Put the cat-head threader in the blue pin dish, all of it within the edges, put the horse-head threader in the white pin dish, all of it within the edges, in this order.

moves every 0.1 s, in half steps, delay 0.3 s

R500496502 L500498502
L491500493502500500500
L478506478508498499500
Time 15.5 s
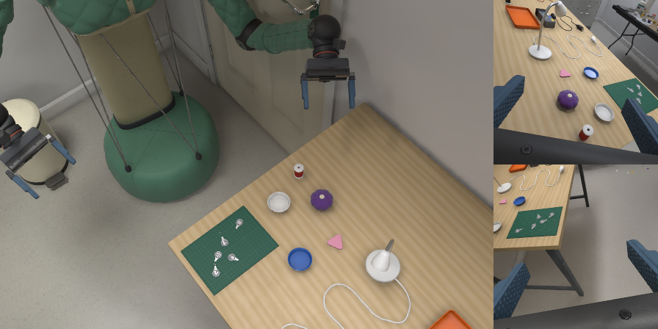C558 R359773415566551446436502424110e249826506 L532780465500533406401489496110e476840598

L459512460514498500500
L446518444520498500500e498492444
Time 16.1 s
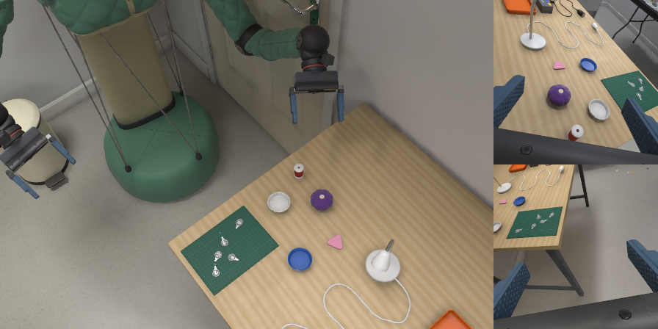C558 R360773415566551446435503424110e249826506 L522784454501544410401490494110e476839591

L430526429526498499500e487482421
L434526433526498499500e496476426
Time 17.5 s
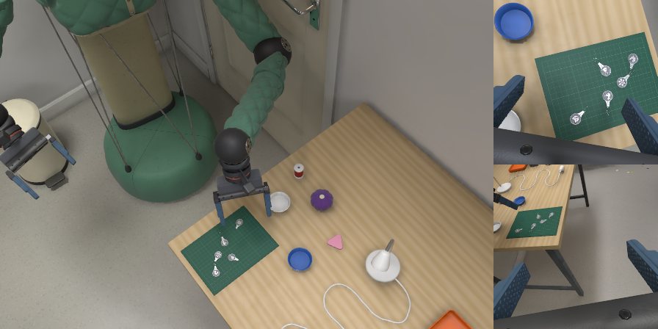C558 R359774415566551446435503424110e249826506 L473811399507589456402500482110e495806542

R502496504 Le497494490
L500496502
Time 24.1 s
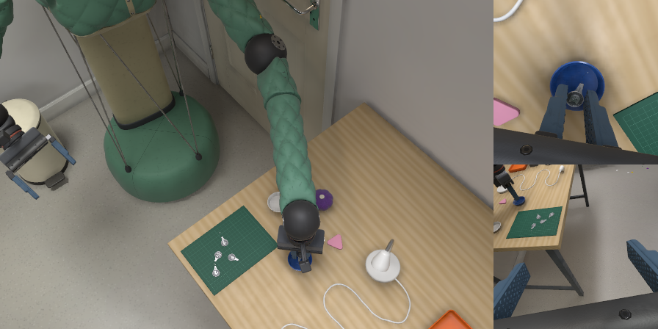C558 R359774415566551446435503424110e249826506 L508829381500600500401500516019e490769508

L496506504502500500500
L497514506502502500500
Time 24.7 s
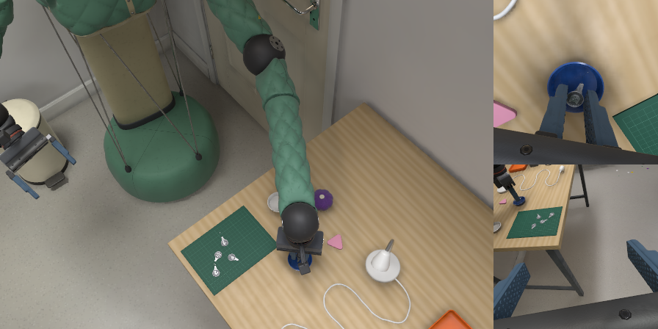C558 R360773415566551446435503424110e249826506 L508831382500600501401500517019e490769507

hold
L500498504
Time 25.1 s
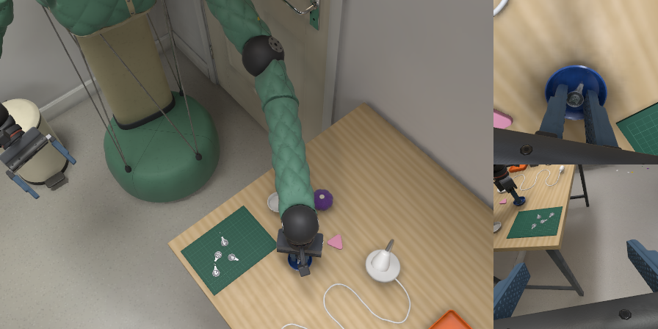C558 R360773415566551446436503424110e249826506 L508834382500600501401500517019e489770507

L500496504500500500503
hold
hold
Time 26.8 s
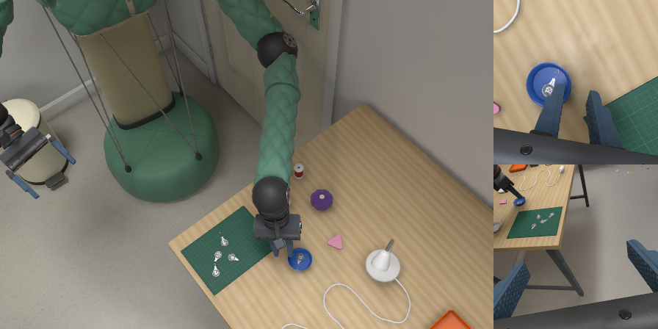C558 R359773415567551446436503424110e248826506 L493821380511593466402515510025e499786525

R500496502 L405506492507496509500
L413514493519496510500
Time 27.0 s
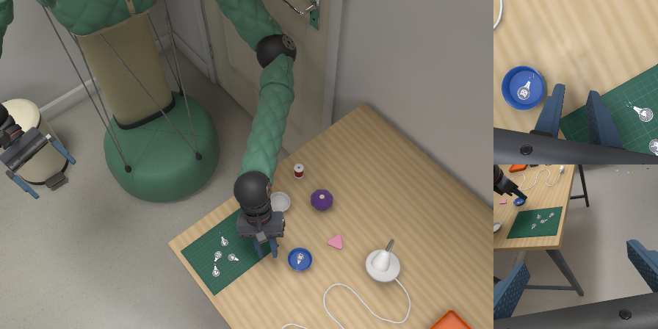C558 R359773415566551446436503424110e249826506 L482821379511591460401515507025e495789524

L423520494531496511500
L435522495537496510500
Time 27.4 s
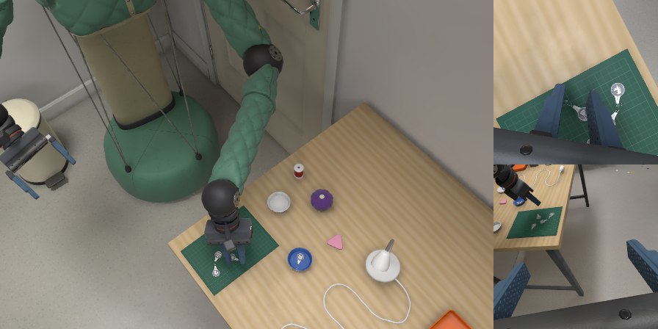C558 R359773415566551446436503424110e249826506 L464823376507594466401509505025e487789518

R502496504 L480526502526498503500e430464447
L492512505514498500500e454474465
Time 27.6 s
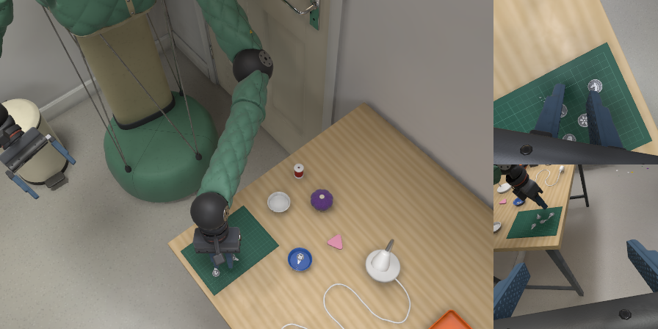C558 R359773415566551446435503424110e249826506 L457826375503598480400504504025e479785511

L498500504
L502498504500500500500
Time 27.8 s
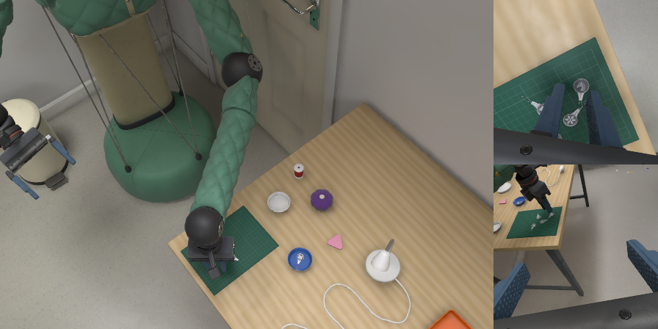C558 R359773415566551446435503424110e249826506 L452830375500600495400500504025e469780502

hold
hold
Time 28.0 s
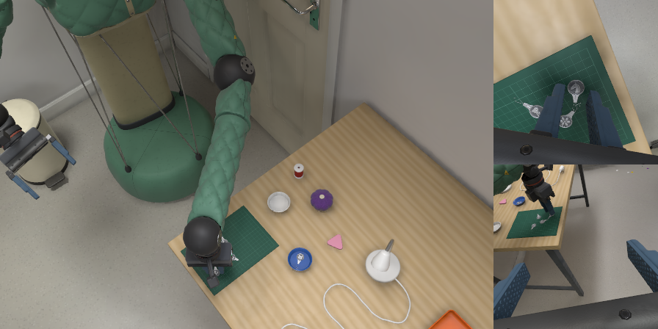C558 R360773415566551446435503424110e249826506 L452831375500600500400500503025e468780502

L500504504
R500498504 L500510504
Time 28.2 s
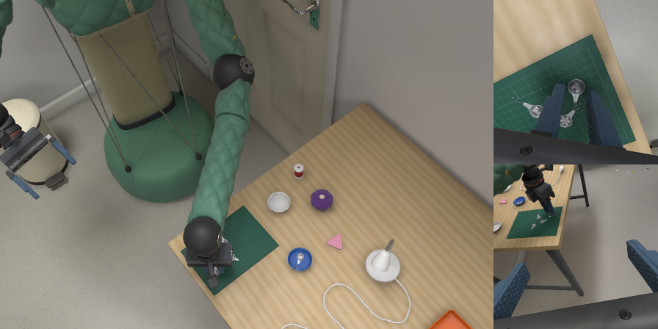C558 R360773415566551446435503424110e249826506 L452832375500600500400500503025e468780501

L502512504500498502500
L500510502
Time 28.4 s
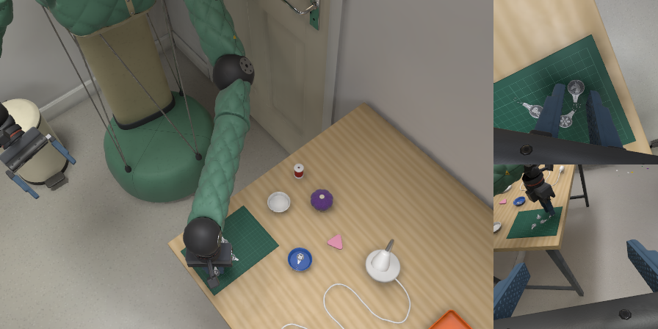C558 R359773415566551446435503424110e249826506 L452832375500600500400500503025e468780501

L500508504500500500500
R500496502 L500504504
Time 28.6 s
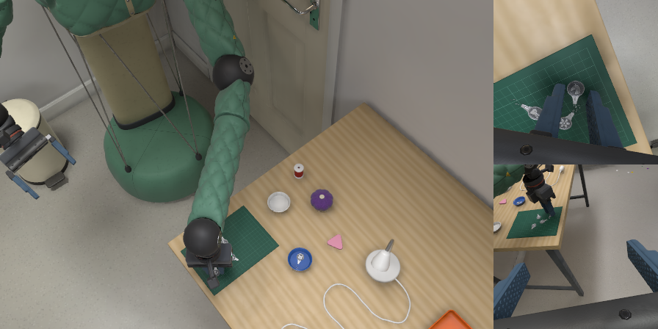C558 R359774415566551446435503424110e249826506 L452833375500600500400500503025e468780501

hold
hold
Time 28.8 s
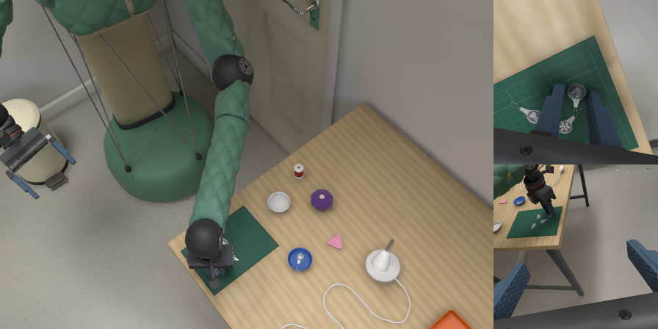C558 R359774415566551446436503424110e249826506 L452835375499600500400499502025e467780501

hold
L500504504500500500497
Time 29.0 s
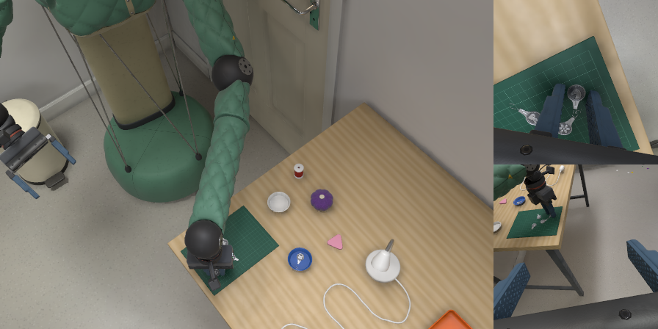C558 R359773415566551446436503424110e249826506 L452835375500600500400500502025e467780501

hold
hold
L500504504500500500496
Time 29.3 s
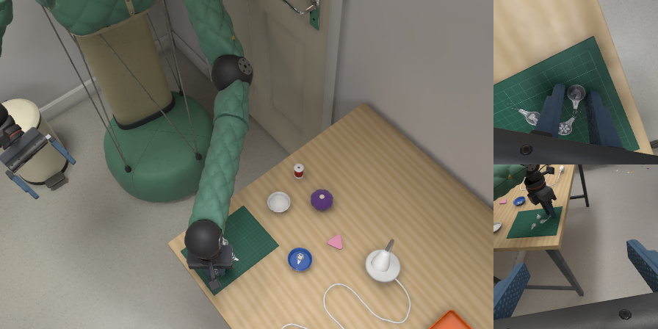C558 R359773415566551446436503424110e249826506 L452835375500600500400500503025e467780501

hold
hold
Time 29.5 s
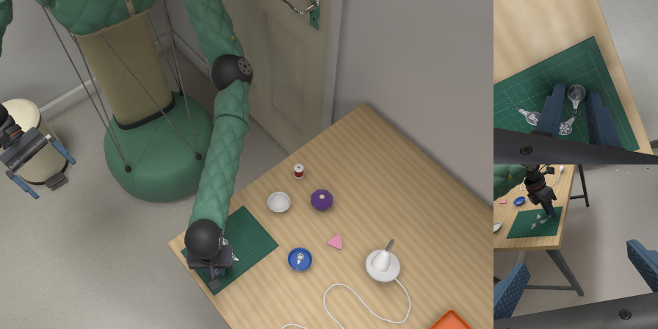C558 R359773415566551446436503424110e249826506 L452835375500600500400500503022e467780501

hold
hold
L500502504500500500497
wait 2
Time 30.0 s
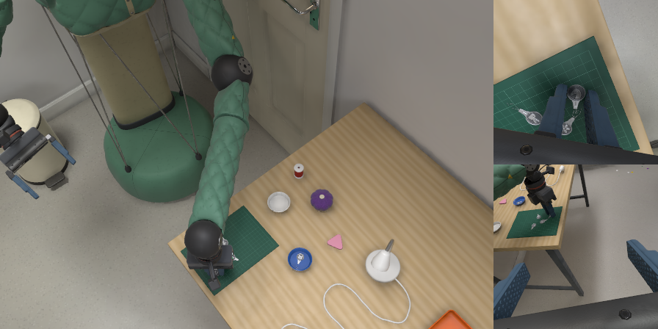C558 R359773415566551446436503424110e249826506 L452835375500600500400500503021e467780501

hold
L500498504
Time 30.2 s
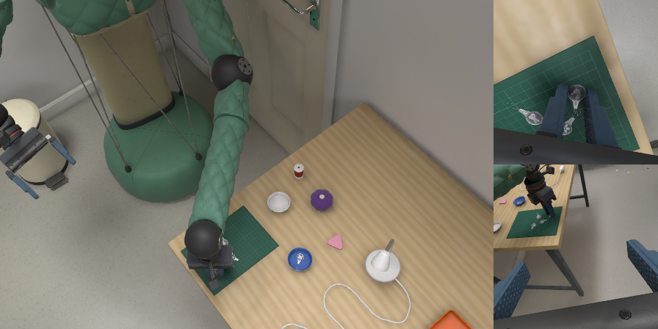C558 R359773415566551446435503424110e249826506 L452835375500600500400500503019e467780501

L500496502
L506494497
L509492493
L508476497
L504458504496500500500
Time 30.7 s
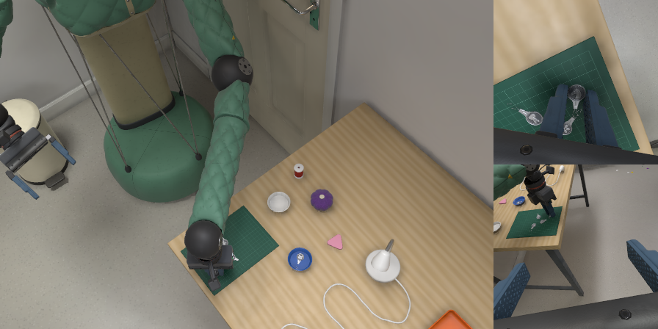C558 R359774415566551446435503424110e249826506 L452835374500600500400500502019e467779501

L514450515484500498500
L523454528469500495500
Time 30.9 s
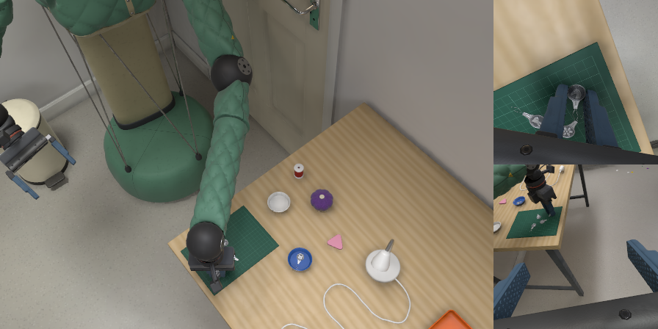C558 R359773415566551446436503424110e249826506 L453834373500600500400500502019e466779500

L537462542461500494500e575562578
R502496504 L544470552461500494500e572564587
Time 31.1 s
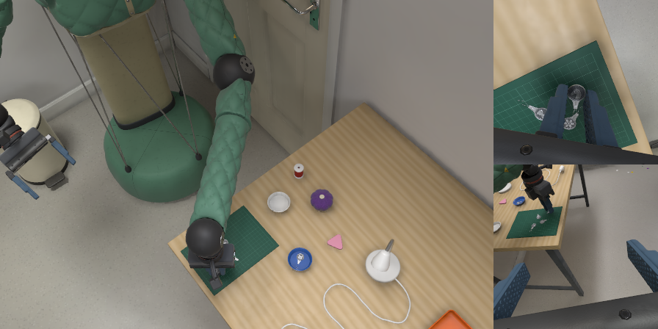C558 R359773415567551446436503424110e249826506 L453829374500600498400500502019e468778501

L553478563465500494500e572556593
L560482570471500493500e570544593
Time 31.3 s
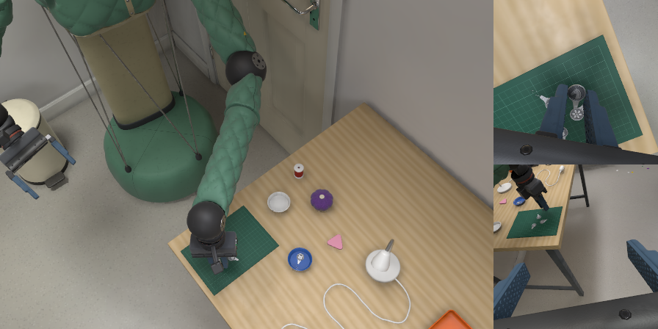C558 R359773415567551446436503424110e249826506 L456825377503599485400503502019e477783508

L567488575483500494500e563530582
L567494577496498496500
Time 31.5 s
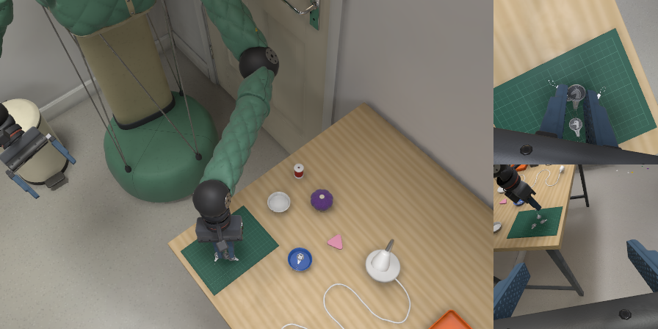C558 R360773415566551446436503424110e249826506 L463822385506595468400507501019e490793524

L569500579504498498500
L569504577510500499500
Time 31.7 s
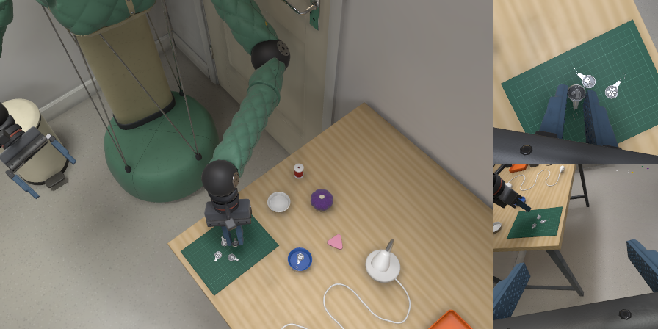C558 R360773415567551446436503424110e249826506 L470820393509592461400510501019e497797534

L571508577522500502500
L564510571533500506500
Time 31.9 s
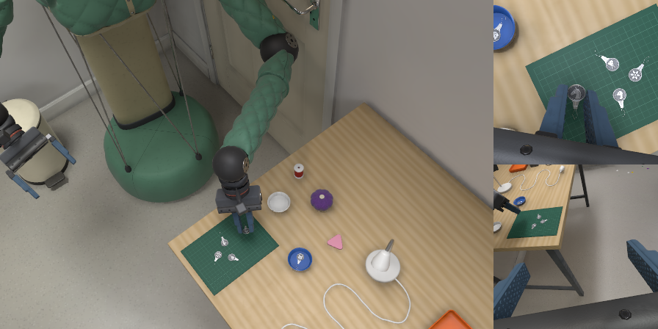C558 R360773415567551446436503424110e249826506 L477820401510592462401511500019e503798541

L557516564537500510500e514486500
L546522555538500512500
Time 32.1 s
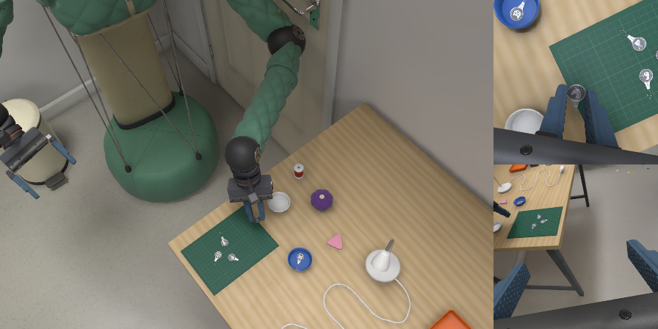C558 R360773415567551446436503424110e249826506 L484821410510594468401511501019e508797547

R500494504 L537524540533500510500
L525518523523500508500
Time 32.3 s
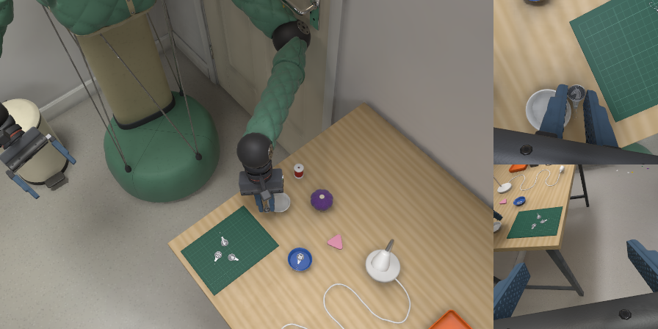C558 R359773415566551446435503424110e249826506 L488823415507597478400508502019e510796548

L515508510515498504500
R498500502
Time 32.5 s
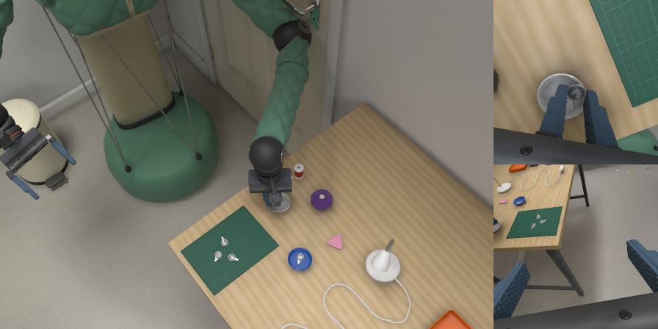C558 R360773415567551446436503424110e248826506 L493827421501600494400502503019e511795548

L504494500
R498500502
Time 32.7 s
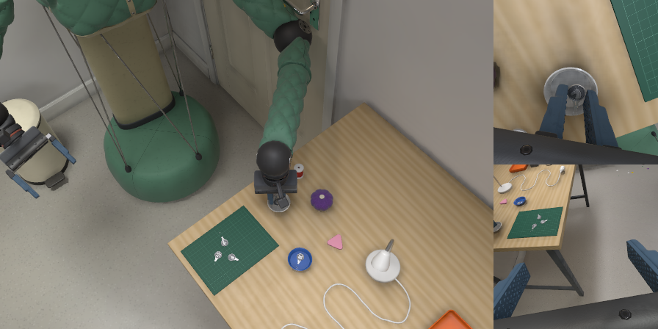C558 R360773415566551446436502424110e248826506 L495829423499600499400499503019e511795547

hold
L504498500498500498500
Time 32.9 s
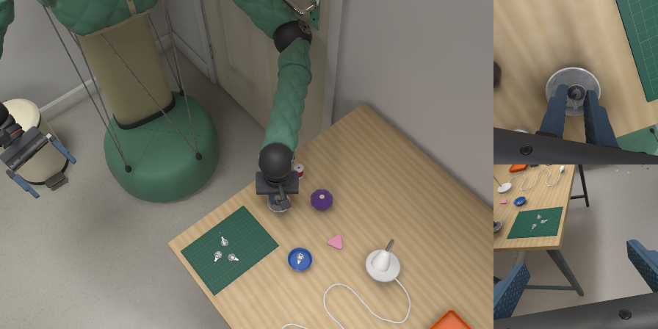C558 R360773415566551446436503424110e248826506 L495829423499600500400499502019e511794547

L506504499498500496500
R500498502 L506510501
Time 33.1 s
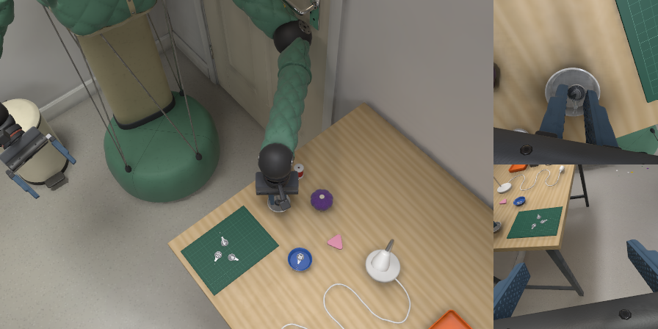C558 R360773415566551446435503424110e248826506 L495830423499600500400499502019e511794546

L506512501
L504512502
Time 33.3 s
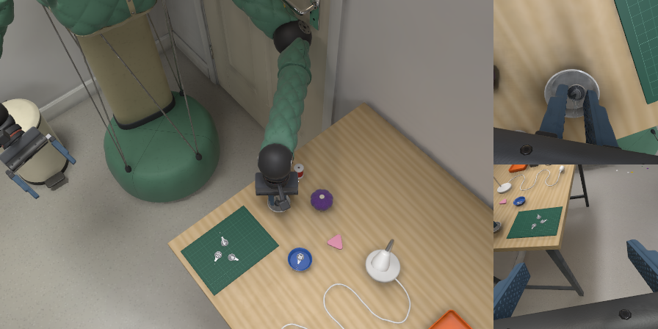C558 R359773415566551446435503424110e248826506 L495830422500600500400500502019e511794546

L502508502
hold
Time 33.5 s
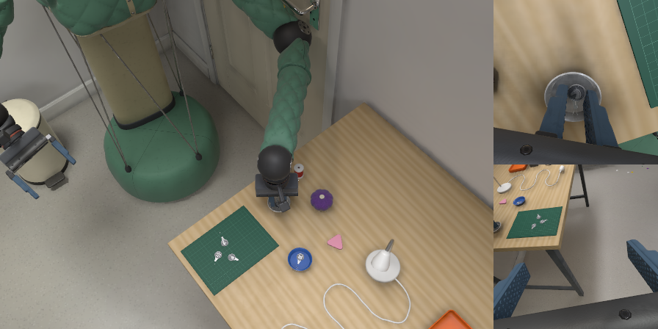C558 R360773415566551446435503424110e248826506 L495832422501600500400501502019e510795547

hold
hold
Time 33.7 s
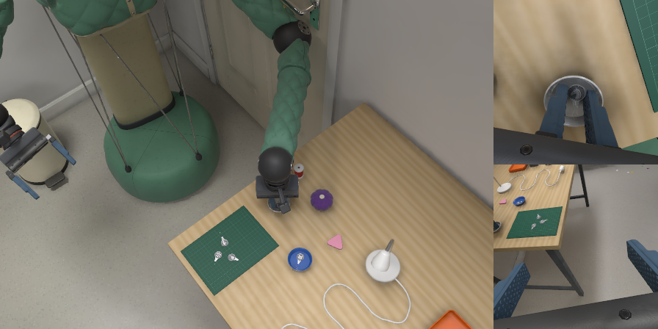C558 R360773415566551446436503424110e248826506 L495833422501600500400501502019e510795547

L502496504500500500504
hold
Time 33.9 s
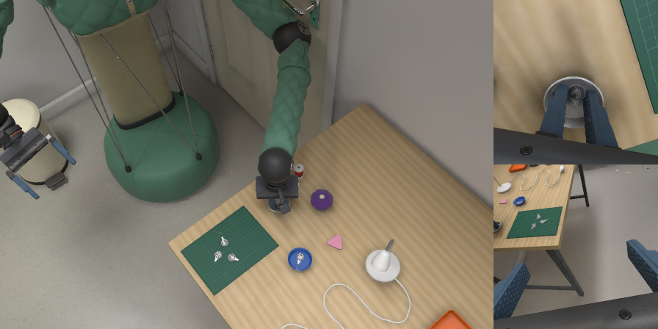C558 R360774415566551446436503424110e248826507 L495834422501600500400501502019e510795547

hold
hold
hold
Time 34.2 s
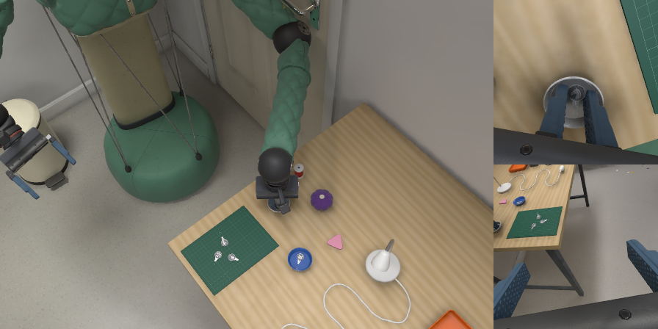C558 R360774415566551446436503424110e248826507 L495834422501600500400501502019e510795547

hold
L503476506498500500500
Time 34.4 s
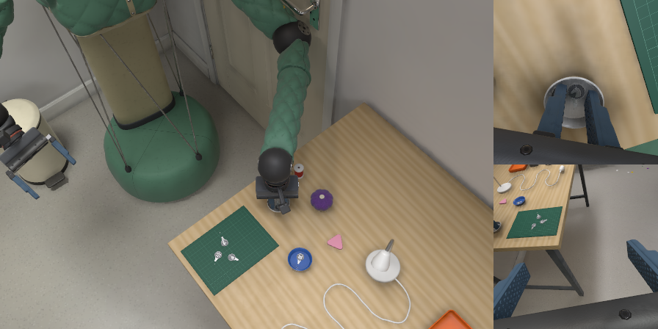C558 R360773415566551446436503424110e248826506 L495834422501600500400501502022e510795547

L501452508494500499540
L502428516481500494540e518494518
L505412528468500487540e529500541
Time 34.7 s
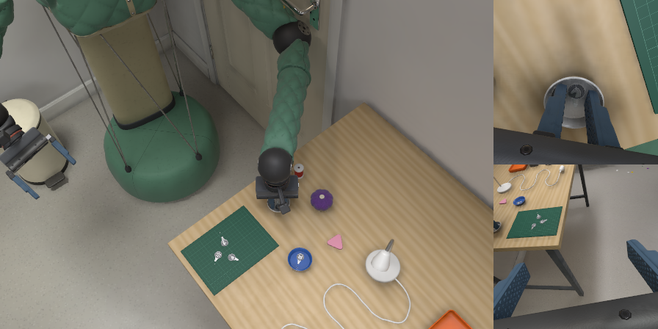C558 R359774415566551446436503424110e248826506 L495834422501600500400501502022e510795547

L507498507500500500540
L507494507498500500540
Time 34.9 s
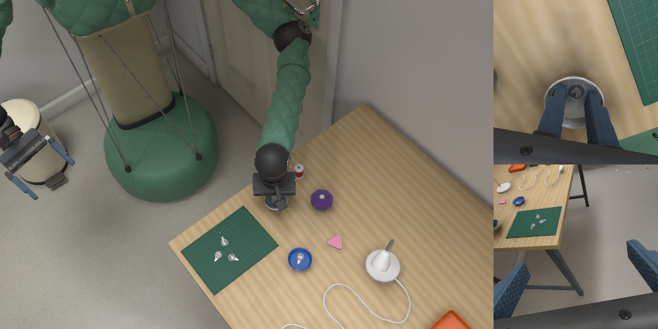C558 R358774414566551446435503424110e248826506 L493827421502600496400502503025e512794548

L509494507498500500540
L511496507500498500540
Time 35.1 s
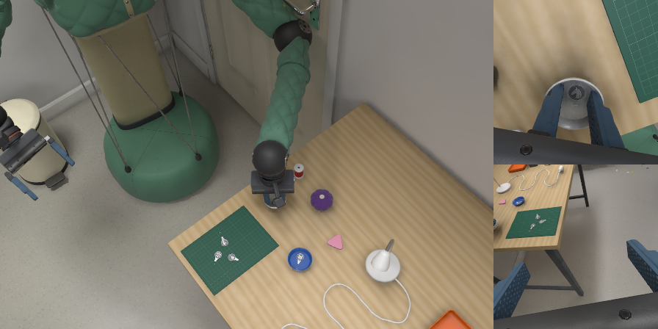C558 R359774414567551446435503424110e248826506 L493828422502600496400502503028e512795548

L509494507500498500540
L500496504500500500540
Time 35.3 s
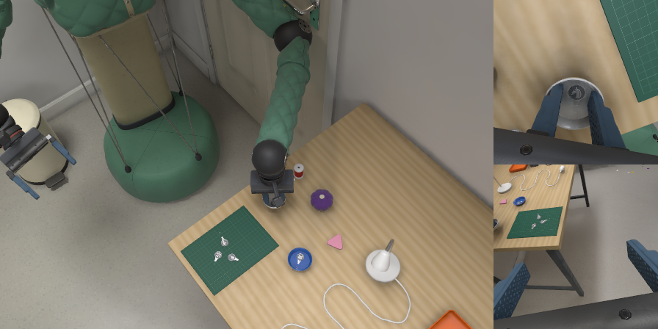C558 R360774415567551446436503424110e249826506 L492828422501600495400502504029e512795549

R498496504 L500496502500502500540e478510482
L502494504498500500540e472518483
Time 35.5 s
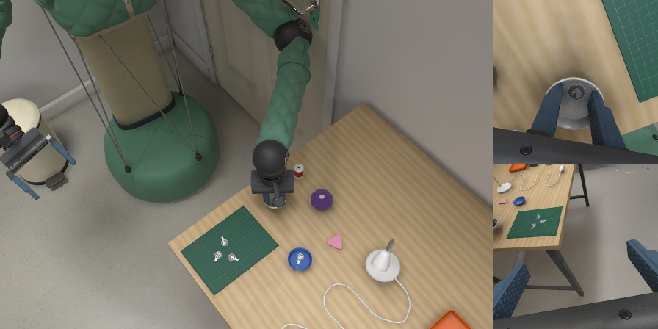C558 R360773415567551446436503424110e249826506 L493828422501600496400501503030e512795549

L502498504500500500540e470520485
L498500498500500500540
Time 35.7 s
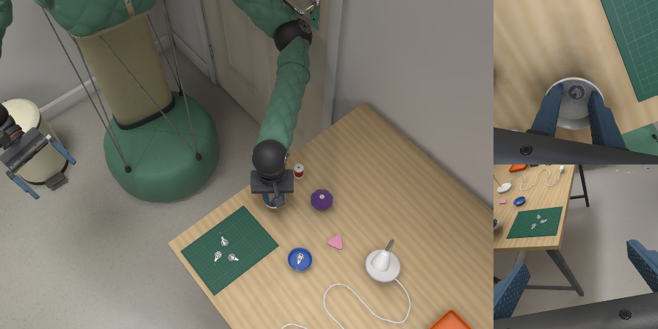C558 R360773415567551446436503424110e249826506 L492828422501600496400501504030e512795549

R495502494 L491500493500500500540
L496500496500500498540
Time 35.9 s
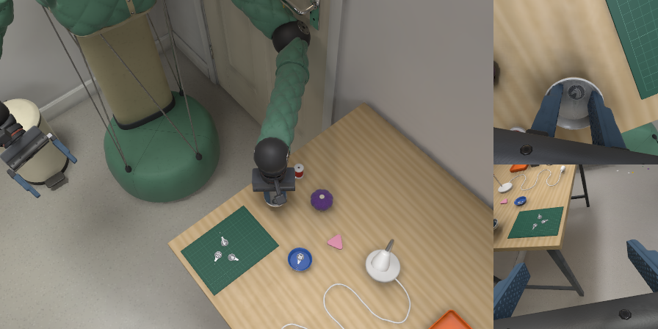C558 R360773416567551446436502423110e249826506 L494827423501600495400501503030e509798549

L500496502500500498540
R503494506 L502496504500500500540
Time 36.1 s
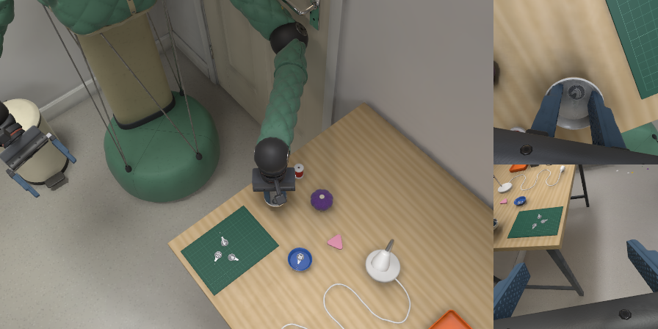C558 R359773416566551446435502424110e248826507 L493828423501600495400501503030e508798548

L502496504500500502540
R503494506 L503496506500500502540
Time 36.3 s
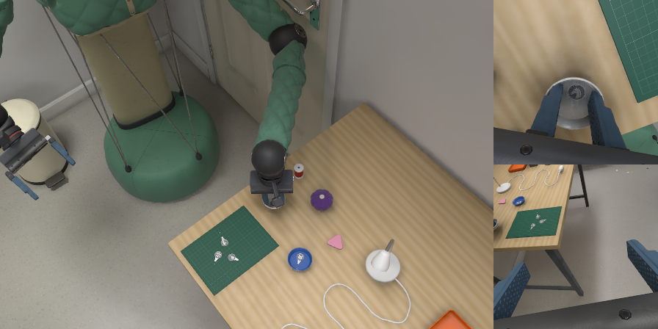C558 R359774414566551446435503424110e248826507 L492828421502600495400502504030e508798547

L503496506500500500540
L502496502500500500540
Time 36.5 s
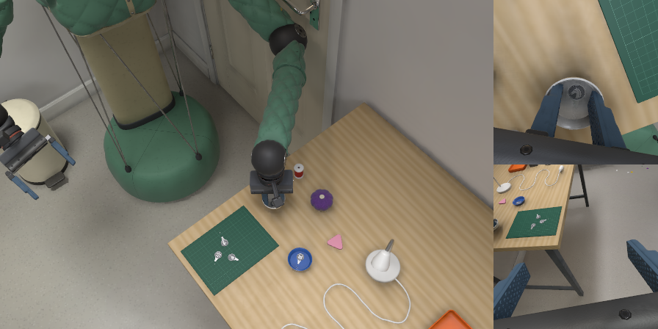C558 R359774415566551446435503424110e248826507 L492828421501600495400501504030e508798547

L500496502498500500540
L500496502498500500540
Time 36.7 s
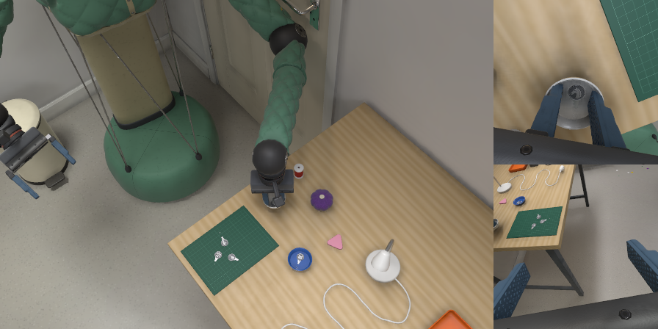C558 R359773415566551446436503424110e248826507 L492828422501600495400501504030e508798547

L500496504500500500540
L500496502500500500540
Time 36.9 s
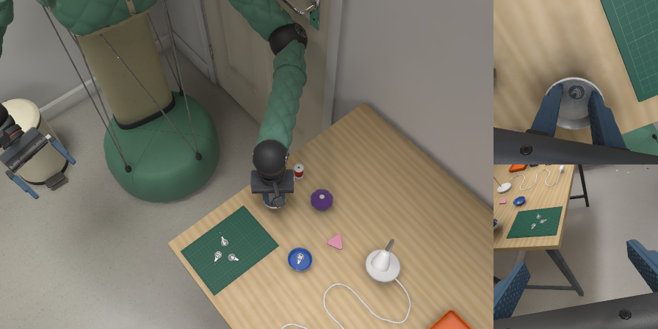C558 R359774415566551446435503424110e248826506 L492828422501600495400501504030e508798548

L500496502500500500540
L500496502500500500540
L500496502500500500540
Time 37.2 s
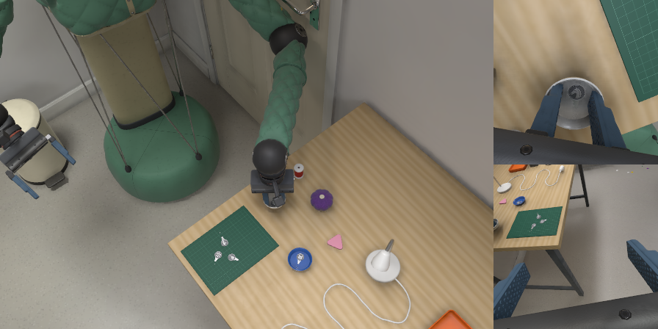C558 R359773415566551446435503424110e248826506 L492828422501600495400501504030e508798548

L500498504500500500540
L500496504500500500540
L500496502500500500540
L500496502500500500540
